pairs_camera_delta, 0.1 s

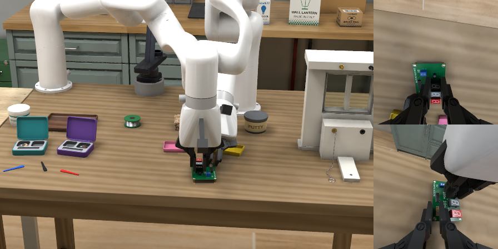R 71 78 1605, -11 84 -53, -97 -21 -13, 12. L 31 89 1549, -1 92 39, -100 0 -4, 18. Camera 1629, 1 -92 -40

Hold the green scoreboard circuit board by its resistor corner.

R: position x=+0 y=+0 z=+0 rotation rx=+0.3 ry=+0.1 rz=+0.0 grip=+14 | L: position x=+0 y=+0 z=+0 grip=+15
